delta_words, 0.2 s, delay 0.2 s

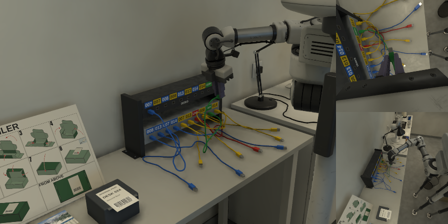R 176 447 1262, 15 96 24, 65 8 -75, 13. Camera 1457, -1 38 93, 100 3 0

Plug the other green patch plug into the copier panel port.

R right 22 away 43 ccw 29 tipright 2 close 13
